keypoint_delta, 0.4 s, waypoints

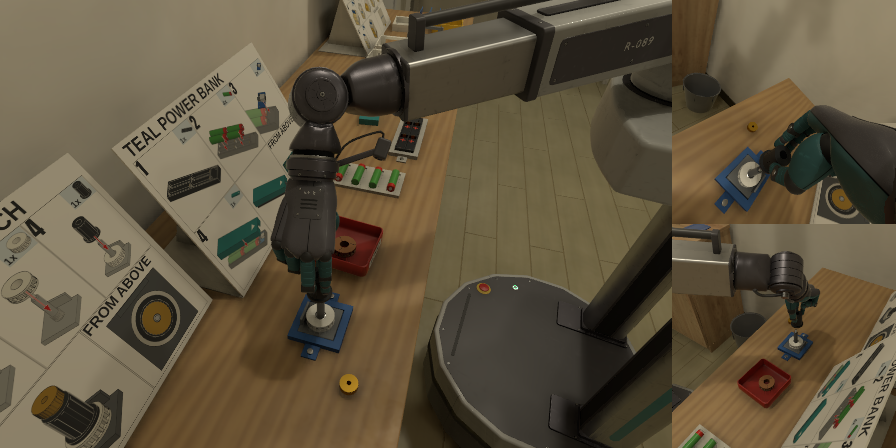R -17 429 356, 0 100 0, -10 0 -100, 21, tips 15 28 122, 24 63 123, 6 64 123, -8 28 65, -17 31 57. Camera 1358, 1 68 73, 100 -1 0

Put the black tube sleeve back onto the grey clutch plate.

R502508508499499487502499517t501515495i499492498m500493497r500501498l500500500
